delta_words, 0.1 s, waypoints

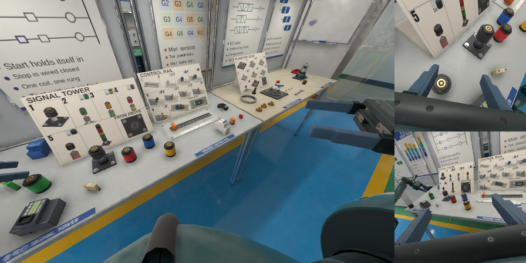R 239 147 223, -86 15 49, 50 4 86, 110. L -561 354 236, 34 70 63, 89 -3 -45, 76. Base. Camera 490, 0 64 77, 100 0 0

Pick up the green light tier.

R right 0 L left 38 down 25 near 5 tipnear 4 ccw 1 tipleft 4 B500500500
